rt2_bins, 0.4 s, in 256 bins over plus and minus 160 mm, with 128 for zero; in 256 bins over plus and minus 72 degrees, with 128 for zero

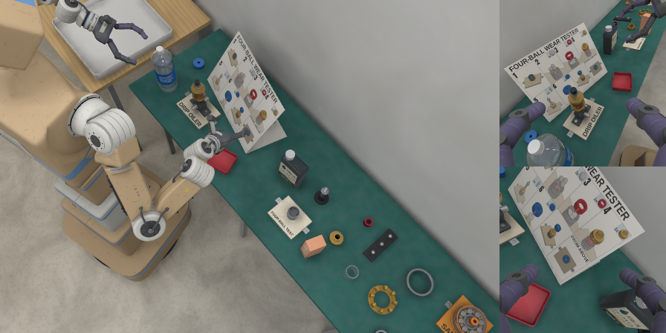R 344 -422 1007, 78 3 -63, 36 -85 39, 85, tips 0 -54 146, 0 47 147. L 372 -20 1123, 31 -79 -53, -95 -30 -10, 86, tips 0 55 147, 0 -48 147. Base. Camera -211 -814 2274, 35 19 -92, 56 -83 3

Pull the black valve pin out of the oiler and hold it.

0 181 169 110 140 137 101 143 128 136 128 128 117 128 155 102 86 130 139 132 142 128 120 128 128 139 128 128 128 128
